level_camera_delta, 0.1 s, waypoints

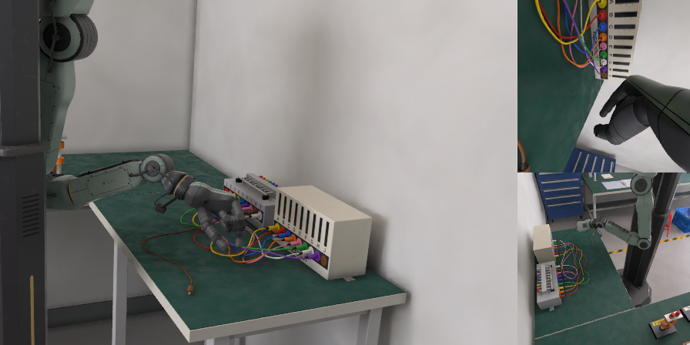R -25 556 1425, 40 59 -70, 88 -5 47, 8, tips 19 37 149, 21 76 151, 8 52 90, -13 48 80. Base. Camera 663, 2 26 97, 100 -8 0

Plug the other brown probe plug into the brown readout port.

R487505481497520500499t500500500i501499500m500499499r500500500 B500500500
